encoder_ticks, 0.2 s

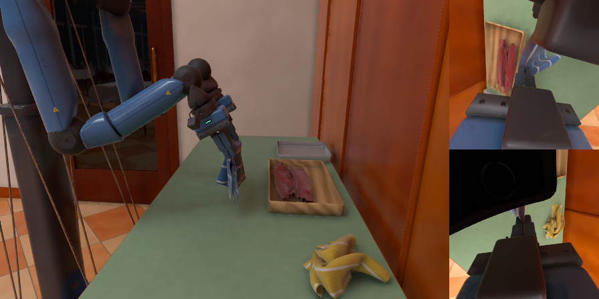R joints -21 2 118 -6 -92 -69, 504 -77 201, 47 7 -88, 88 -4 47, 6. L joints -28 5 117 -9 -94 -64, 504 32 215, 47 -7 -88, -88 -4 -47, 2. Torso joints 729. Base. Camera 599 -922 468, -12 95 -29, 99 13 -1
1807,2067,3392,1982,1003,1258,6,1734,2107,3375,1947,975,1321,2,729,0,0,2048

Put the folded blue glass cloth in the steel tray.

1807,2067,3392,1981,1003,1259,4,1734,2106,3375,1946,975,1321,0,729,6,56,2049
